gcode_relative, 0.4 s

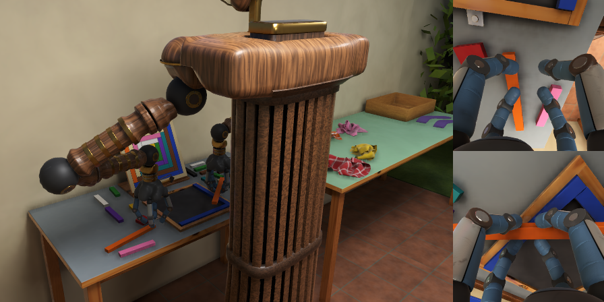R 390 -156 863, 0 0 -100, 8 100 0, 35, tips 0 -27 178, 28 0 178, -1 28 178, -28 0 178. L 341 240 863, -3 0 -100, -62 -79 2, 48, tips 0 34 179, 33 0 179, 0 -34 179, -34 0 179. Base. Camera -905 949 1715, 70 -62 -36, -66 -75 1

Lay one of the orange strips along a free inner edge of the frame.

T1 G91 G1 X16.1 Y78.1 Z-2.3 A0.3 B-0.3 C15.9 S19.7
T2 G91 G1 X12.7 Y78.1 Z-0.6 A-0.4 B-1.5 C2.1 S48.0
